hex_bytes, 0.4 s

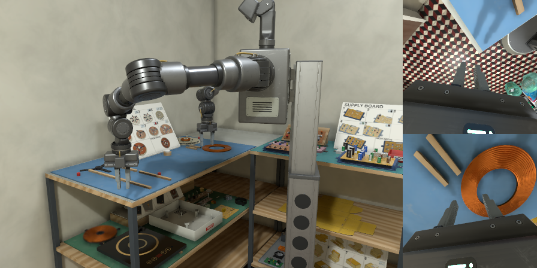R 30 425 1810, 0 100 0, 87 0 49, 58. L -277 399 1063, 0 100 0, 100 0 8, 20. Base. Camera 1312, 0 20 98, 100 1 0

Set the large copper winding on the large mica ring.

8007FC8F6800800800795800800800800800800D1F800800800
